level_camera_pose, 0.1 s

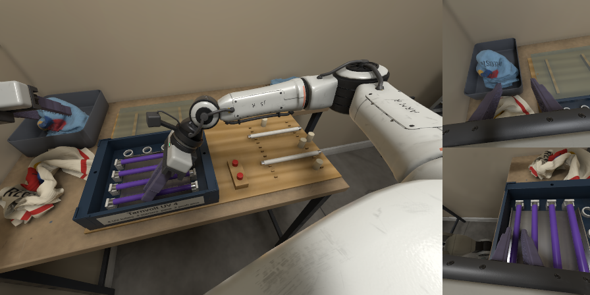R -187 412 227, -59 74 -32, -22 24 95, 24. L -469 287 399, -16 71 69, 97 0 23, 70. Base. Head -28 47. Camera 1272, 0 73 68, 100 0 0
R453603307441574468478524595024 L383572350484571569597500523070 B500500500 E500500

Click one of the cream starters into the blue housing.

R454600308440574469480524595024
